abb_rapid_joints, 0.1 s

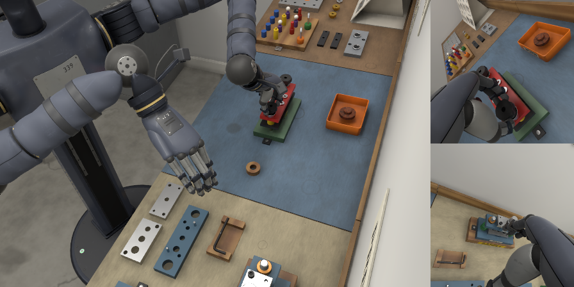R joints 103 10 -76 85 -115 97 -110, 573 36 312, 0 0 -100, 100 0 0, 96, tips 15 -12 123, 21 106 124, 4 106 125, -13 107 122, -28 104 102. L joints 112 64 -121 114 74 -107 145, 441 413 115, 0 0 -100, 15 -99 0, 30, tips 15 -25 124, 24 -71 125, 6 -70 125, -10 -40 63, -21 -39 57. Torso joints 712. Camera 1002 -218 915, -54 40 -74, 68 73 -10
T_ROB_R: MoveAbsJ [102.9,10.0,-75.7,84.7,-114.7,96.9,-109.7], vmax, fine, tool0;
T_ROB_R: g_MoveTo 96.0;
T_ROB_R: Set_thumb [14.9,-12.0,123.1];
T_ROB_R: Set_index [21.1,105.6,124.2];
T_ROB_R: Set_middle [3.9,106.3,125.3];
T_ROB_R: Set_ring [-12.6,106.7,121.6];
T_ROB_R: Set_little [-28.2,104.3,102.2];
T_ROB_L: MoveAbsJ [112.0,64.0,-121.1,114.1,73.5,-106.9,145.2], vmax, fine, tool0;
T_ROB_L: g_MoveTo 30.2;
T_ROB_L: Set_thumb [15.2,-24.9,124.3];
T_ROB_L: Set_index [23.6,-70.6,125.3];
T_ROB_L: Set_middle [5.9,-69.6,124.9];
T_ROB_L: Set_ring [-9.7,-40.2,63.4];
T_ROB_L: Set_little [-20.9,-39.1,56.8];
Set_torso [712.4];

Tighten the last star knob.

T_ROB_R: MoveAbsJ [103.0,9.9,-75.6,84.6,-114.6,96.9,-109.8], vmax, fine, tool0;
T_ROB_L: MoveAbsJ [115.2,72.5,-122.9,123.7,59.6,-98.0,121.1], vmax, fine, tool0;
T_ROB_L: g_MoveTo 15.3;
T_ROB_L: Set_thumb [17.2,-44.9,118.3];
T_ROB_L: Set_index [23.0,-59.9,122.6];
T_ROB_L: Set_middle [5.9,-62.0,122.5];
T_ROB_L: Set_ring [-9.8,-40.3,61.1];
T_ROB_L: Set_little [-20.3,-40.1,54.7];
